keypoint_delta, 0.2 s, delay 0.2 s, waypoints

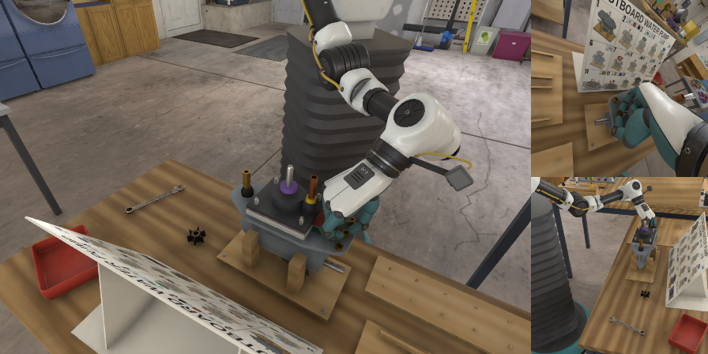R 141 396 348, 0 100 0, -93 0 -36, 3, tips 18 34 106, 18 58 108, 7 45 63, -11 43 56, -22 42 51. Base. Camera 562, 1 61 79, 100 -1 0

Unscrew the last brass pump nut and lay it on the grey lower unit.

R500501500509500504491500497t500493500i499508500m500498507r500499503l500499503 B500500500
